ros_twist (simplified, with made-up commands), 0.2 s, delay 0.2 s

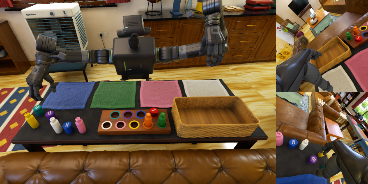R 565 -399 147, 0 0 -100, 90 -43 0, 53, tips 15 13 125, 24 81 125, 6 81 126, -10 40 66, -22 39 59. L 457 341 259, 0 0 -100, -100 1 0, 96, tips 15 12 123, 21 -106 124, 4 -106 125, -13 -107 122, -28 -104 102. Base. Camera 1077 21 572, -77 0 -64, 1 100 -2

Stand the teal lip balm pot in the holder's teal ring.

right_twist: {linear: {x: -0.032, y: -0.176, z: -0.030}, angular: {x: 0.00, y: 0.00, z: 0.00}}
right_gripper: {position: 0.053}
right_thumb: {thumb_x: 0.000, thumb_y: 0.000, thumb_z: 0.000}
right_index: {index_x: 0.000, index_y: 0.000, index_z: 0.000}
right_middle: {middle_x: 0.000, middle_y: 0.000, middle_z: 0.000}
right_ring: {ring_x: 0.000, ring_y: 0.000, ring_z: 0.000}
right_little: {little_x: 0.000, little_y: 0.000, little_z: 0.000}
left_twist: {linear: {x: 0.000, y: 0.000, z: 0.000}, angular: {x: 0.00, y: 0.00, z: 0.00}}
left_gripper: {position: 0.096}
left_thumb: {thumb_x: 0.000, thumb_y: 0.000, thumb_z: 0.000}
left_index: {index_x: 0.000, index_y: 0.000, index_z: 0.000}
left_middle: {middle_x: 0.000, middle_y: 0.000, middle_z: 0.000}
left_ring: {ring_x: 0.000, ring_y: 0.000, ring_z: 0.000}
left_little: {little_x: 0.000, little_y: 0.000, little_z: 0.000}
cmd_vel: {linear: {x: 0.000, y: 0.000}, angular: {z: 0.00}}
